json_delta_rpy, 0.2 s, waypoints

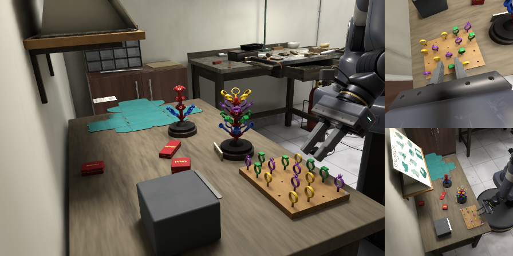R 451 169 868, 70 -7 -71, -10 -100 0, 27. Base. Camera 918 552 1151, -41 -84 -36, -89 46 -6

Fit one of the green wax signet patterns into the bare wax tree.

{"arm": {"position": {"x": 0.0, "y": -1.0, "z": 0.1}}}
